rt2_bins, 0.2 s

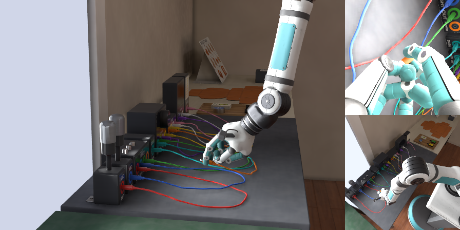R 571 273 60, 66 -14 -74, 2 -98 20, 17, tips 0 13 125, 16 -6 149, 9 15 149, 15 -10 104, 22 8 80. Base. Camera 407 1730 519, 18 -96 -21, -98 -19 0

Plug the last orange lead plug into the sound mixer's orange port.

0 155 113 128 128 130 114 217 128 128 128 128 128 128 128 128 128 128 128 128 128 128 128 128 128 128
